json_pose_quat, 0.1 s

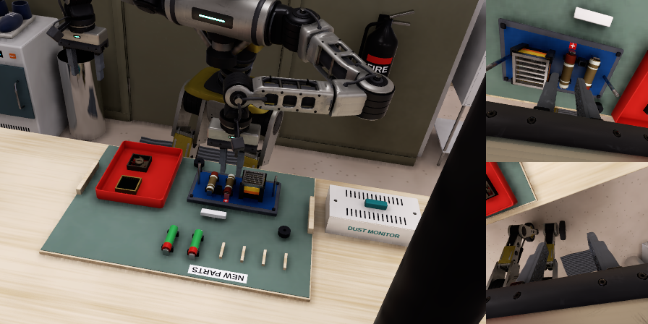R 323 -245 1025, 0 0 -100, 17 -98 0, 60. L 387 199 929, 0 0 -100, 26 -97 0, 26. Camera 1172 513 1614, -74 -27 -62, -40 91 8
{"right": {"position": [0.323, -0.245, 1.025], "rotation": [0.001, 0.996, 0.087, 0.000], "gripper": 0.060}, "left": {"position": [0.387, 0.199, 0.929], "rotation": [0.001, -0.991, -0.130, -0.002], "gripper": 0.026}}

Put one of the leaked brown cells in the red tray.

{"left": {"position": [0.386, 0.198, 0.933], "rotation": [0.001, -0.991, -0.134, -0.002]}}
